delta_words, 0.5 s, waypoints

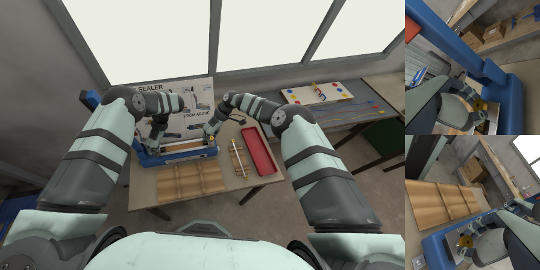R 40 637 394, -1 100 -1, -82 -1 -57, 18, tips 12 23 104, 20 53 105, 5 54 105, -8 37 46. L -208 646 347, -1 100 0, 47 1 89, 17, tips 14 -24 104, 19 -55 105, 5 -53 104, -9 -36 47. Base. Head 4 57. Camera 757, 0 84 54, 100 0 0

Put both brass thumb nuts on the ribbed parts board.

R right 4 up 1 near 18 cw 5 close 15t501511497i499495499m501494498r500500500 L right 3 up 7 near 18 cw 5 close 15t501485495i499509497m499506498r500500500
